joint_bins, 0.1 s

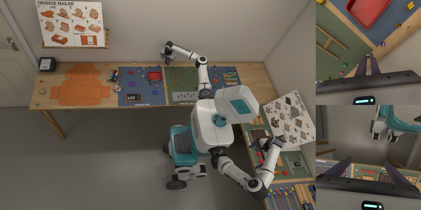R joints -11 136 45 120 -38 86 -128, 303 -217 1064, 0 0 -100, 0 100 0, 128. L joints 104 81 77 66 -84 -91 -95, -143 758 855, 8 11 -99, -79 61 0, 14. Torso joints 274. Base. Camera -496 -582 2394, 13 50 -86, 99 -8 10

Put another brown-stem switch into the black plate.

128 128 128 128 128 128 128 255 127 130 123 134 131 122 133 1 128 128 128 128
